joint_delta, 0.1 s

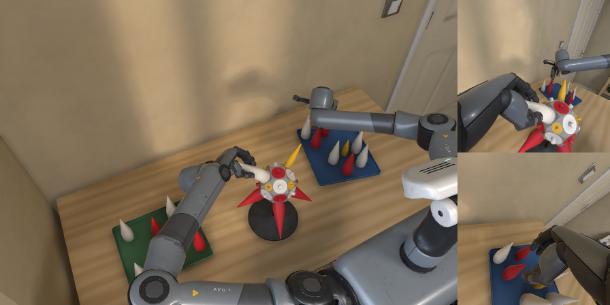R joints 64 52 -75 79 46 -84 106, 696 -318 162, -1 -1 -100, 50 -87 0, 45, tips 16 16 124, 26 77 125, 6 77 125, -13 40 66. L joints 74 87 -75 121 131 -27 11, 524 92 313, -25 -64 -73, -88 46 -10, 20, tips 17 -27 123, 25 -63 124, 6 -64 125, -14 -43 57. Torso joints 737. Base. Camera -67 445 1253, 56 -27 -78, -47 -88 -3

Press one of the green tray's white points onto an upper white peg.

R500499500500500499501500t500500500i500500500m500501500r500500500 L492515533476539458472502t500500500i500500500m500498500r500500500 B500500500
